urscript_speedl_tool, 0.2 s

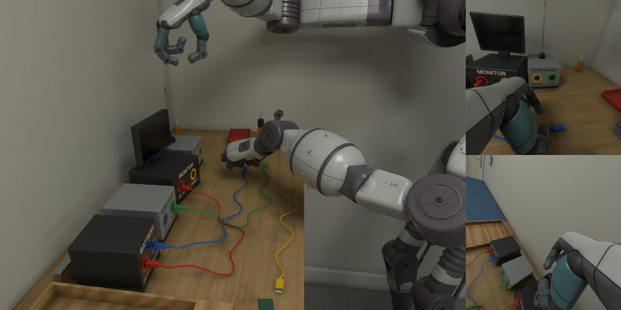R -126 173 884, 1 100 1, -93 1 -37, 11, tips 24 36 133, 26 80 135, 9 54 92. L 17 551 1072, 5 82 57, 100 0 -8, 11, tips 24 -36 133, 26 -80 135, 9 -54 93. Base. Camera 594, -1 43 90, 100 3 0

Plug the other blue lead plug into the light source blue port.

speedl(in_tool([0.000, 0.000, 0.000, 0.00, 0.00, 0.00]), a=5) # right
rq_move(232) # right
set_thumb([0.000, 0.000, 0.000]) # right
set_index([0.000, 0.000, 0.000]) # right
set_middle([0.000, 0.000, 0.000]) # right
speedl(in_tool([0.041, 0.006, 0.071, 0.00, 0.00, 0.00]), a=5) # left
rq_move(232) # left
set_thumb([0.000, 0.000, 0.000]) # left
set_index([0.000, 0.000, 0.000]) # left
set_middle([0.000, 0.000, 0.000]) # left
set_base([0.000, 0.000, 0.00])
